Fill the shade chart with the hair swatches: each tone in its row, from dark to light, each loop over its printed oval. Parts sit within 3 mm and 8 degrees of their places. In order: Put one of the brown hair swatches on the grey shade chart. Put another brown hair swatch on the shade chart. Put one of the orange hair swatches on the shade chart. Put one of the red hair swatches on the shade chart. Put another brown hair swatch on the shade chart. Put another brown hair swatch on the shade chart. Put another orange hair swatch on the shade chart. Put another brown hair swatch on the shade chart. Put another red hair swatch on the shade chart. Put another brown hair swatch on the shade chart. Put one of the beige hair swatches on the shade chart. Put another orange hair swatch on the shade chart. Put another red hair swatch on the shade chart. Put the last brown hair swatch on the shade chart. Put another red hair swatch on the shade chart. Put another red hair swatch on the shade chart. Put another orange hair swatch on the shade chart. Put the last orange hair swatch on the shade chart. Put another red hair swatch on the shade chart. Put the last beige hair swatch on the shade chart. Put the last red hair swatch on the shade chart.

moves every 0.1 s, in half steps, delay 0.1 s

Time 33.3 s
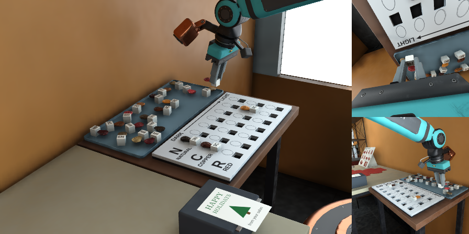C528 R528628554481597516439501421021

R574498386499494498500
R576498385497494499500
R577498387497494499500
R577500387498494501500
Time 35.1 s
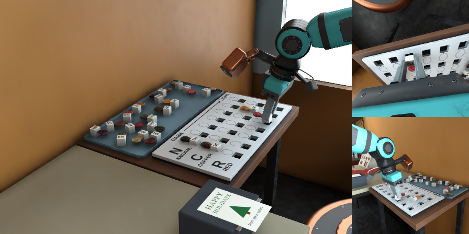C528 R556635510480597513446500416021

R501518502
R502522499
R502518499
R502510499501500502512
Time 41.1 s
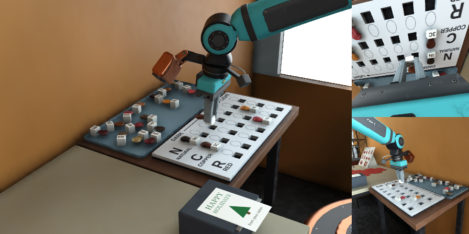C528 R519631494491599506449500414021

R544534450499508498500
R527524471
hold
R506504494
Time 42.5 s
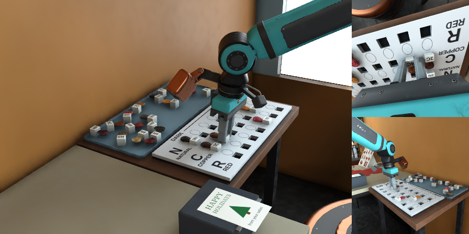C528 R524639488491599506446500416022

hold
hold
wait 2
R502478499
R500460500
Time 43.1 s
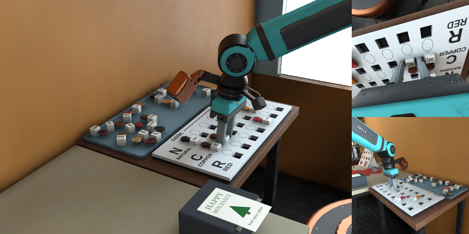C528 R524640488491599505446500416033

R489444509501500502500
R474444519
R447458536503498505500
R425476550504498507500
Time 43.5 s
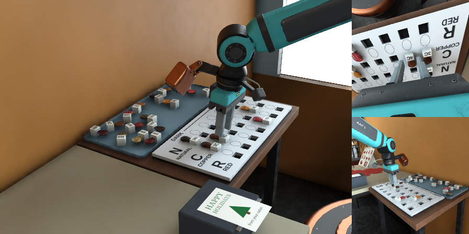C528 R522632489490599506446500416033

R407488562505498508500
R396494571508500509500
R389498575508500509500
R386498578508500512500
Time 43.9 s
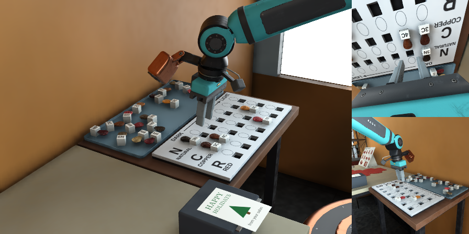C528 R507630499486599509446500416033

R386498578508498512500
R388498577508498512500
R394502572506498510500
R405510563505500508500
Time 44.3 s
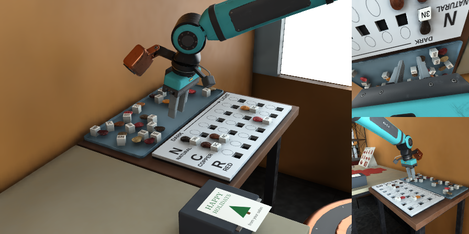C528 R489630511481597512447500415033

R425518550504500507500
R447524536504500507500
R471520521
hold
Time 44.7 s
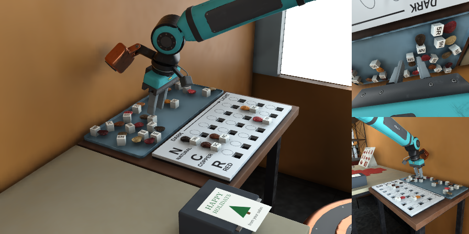C528 R477633519477596514447500415033

hold
hold
hold
R500512500500504500500
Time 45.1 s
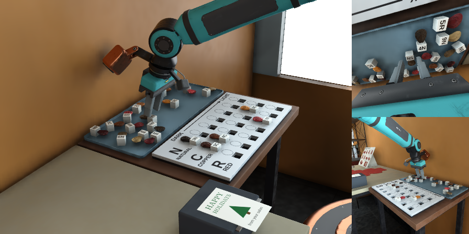C528 R476635520476596515447500415033

R500524500500510500500
R500530500
R502524499
R502514499
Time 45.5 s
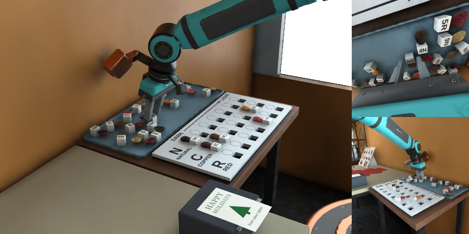C528 R476639520477596516444500417033

hold
R502502499
R502500499500500500481
hold
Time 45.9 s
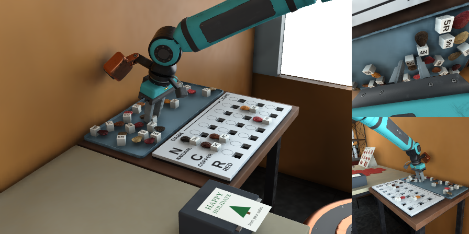C528 R476640520477596516443500418030

hold
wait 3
R502480499500500500490
R504462500
R516444495
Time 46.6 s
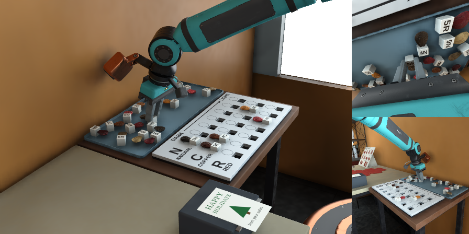C528 R476639520477596516443500418021

R531440490
R558446480
R583458473500498500500
R603474465
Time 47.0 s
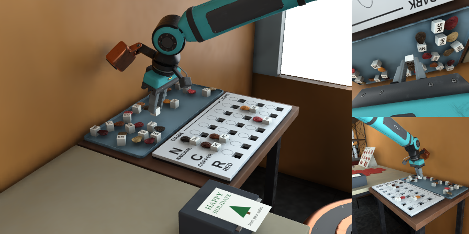C528 R481630518477596516443500418021

R617488461
R623498459500498500500
R623506459500496500500
R617518461
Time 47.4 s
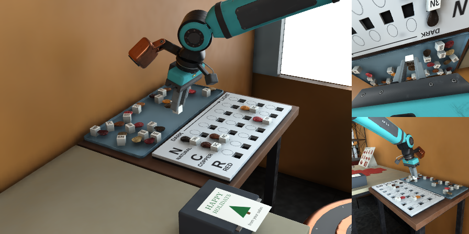C528 R499628512477596516444500417021

R606526465
R583534473499498498500
R559534481
R536524489
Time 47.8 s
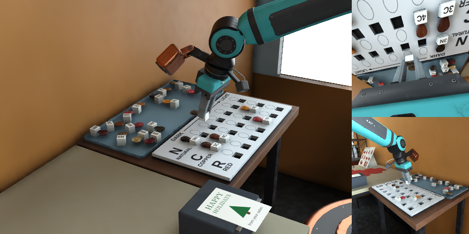C528 R515633507476596515446500416021

hold
R508502497
hold
hold
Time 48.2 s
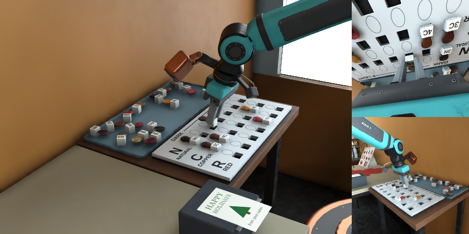C528 R518635506477596515446500416021

R500504500
R500508500
R501518502
R503522501
R503518501
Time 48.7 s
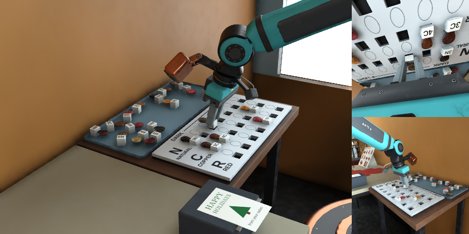C528 R518637506477596515446500416021

R502510499500500500512
hold
hold
hold
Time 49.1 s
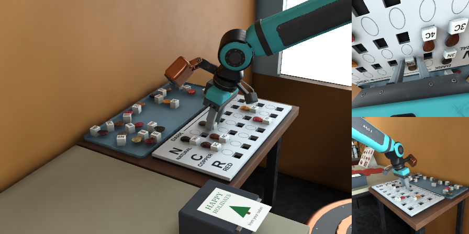C528 R518639506477596515446500416033

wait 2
R502480499
R501462502
R494448513
R483446530
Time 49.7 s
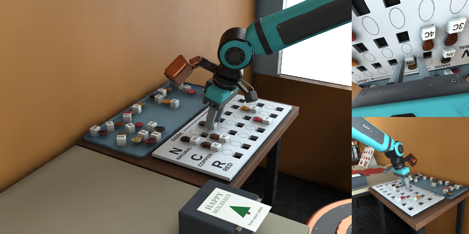C528 R518636506477596515446500416033

R465460553
R450476574499498498500
R439490594
R431496608499498498500
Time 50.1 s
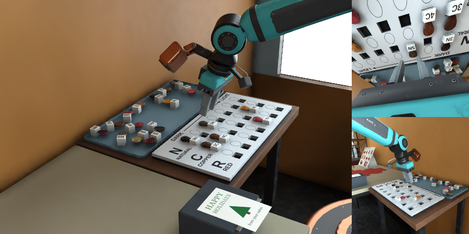C528 R512630515477596514446500416033

R428498615499498498500
R428498615501498497500
R431504608501498497500
R438510596
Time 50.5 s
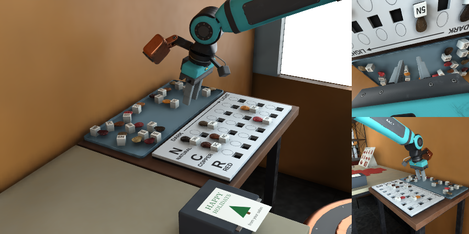C528 R501630532479597513447500415033

R453518575
R468524554500500500500
R482520531
hold
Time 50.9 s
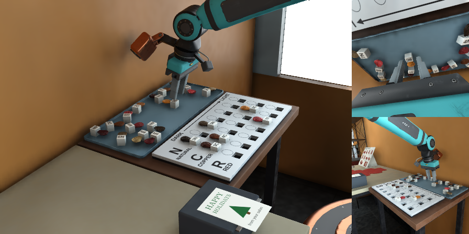C528 R493633544479597513448500415033

hold
hold
hold
R501512497500498500500
R501524497
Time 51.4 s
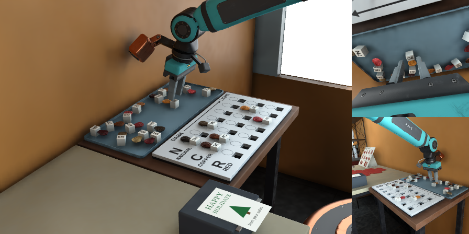C528 R492635545479597513448500415033

R501528497
R500524500
R502514499
R502508499
